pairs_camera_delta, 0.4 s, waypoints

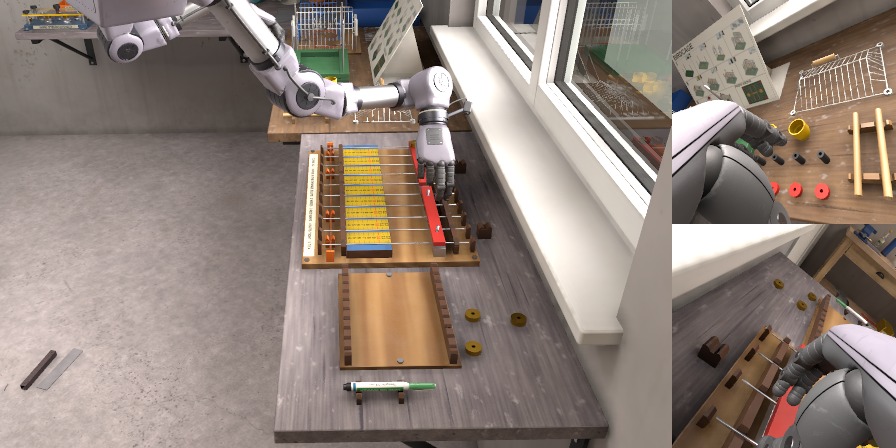R 227 -76 1376, 3 85 53, 2 53 -85, 36, tips 15 21 124, 23 72 125, 5 73 125, -11 40 66, -27 38 60. L -207 -508 1845, 1 84 53, -83 31 -47, 96, tips 15 12 123, 26 -105 124, 5 -106 125, -16 -106 122, -40 -102 103. Base. Camera 743, -1 -85 -53

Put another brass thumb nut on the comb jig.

R: position x=+0 y=-1 z=+1 rotation rx=+0.1 ry=-0.6 rz=-0.1 grip=+1 thumb thumb_x=+0 thumb_y=+0 thumb_z=-1 index index_x=+0 index_y=+0 index_z=+0 middle middle_x=+0 middle_y=+0 middle_z=+0 ring ring_x=+0 ring_y=+0 ring_z=+0 little little_x=+0 little_y=+0 little_z=-1 | L: position x=+0 y=-1 z=+1 rotation rx=+0.0 ry=+0.2 rz=+0.0 thumb thumb_x=+0 thumb_y=+0 thumb_z=+0 index index_x=+0 index_y=+0 index_z=+0 middle middle_x=+0 middle_y=+0 middle_z=+0 | base forward=-21 left=-21 turn_left=-4.2
